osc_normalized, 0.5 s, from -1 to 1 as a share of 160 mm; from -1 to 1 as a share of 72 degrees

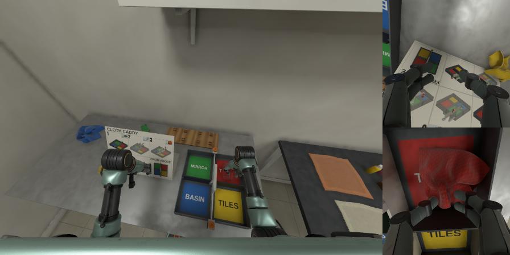R 427 -247 867, 0 -1 -100, -18 -98 1, 27, tips 0 -23 146, 12 21 146, -12 22 146. L 383 249 997, 21 0 -98, -17 98 -3, 44, tips 0 31 145, 12 -30 147, -12 -30 146. Base. Head 0 49. Camera 131 0 1620, 66 0 -75, 0 -100 0

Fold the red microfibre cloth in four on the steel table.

[-0.006, 0.003, -0.055, 0.000, 0.000, 0.000, 0.56, 0.000, 0.000, 0.000, 0.000, 0.000, 0.000, 0.000, 0.000, 0.000, 0.000, 0.000, 0.000, 0.000, 0.000, 0.000, 0.30, 0.000, 0.000, 0.000, 0.000, 0.000, 0.000, 0.000, 0.000, 0.000, 0.000, 0.000, 0.000, 0.000, 0.000]
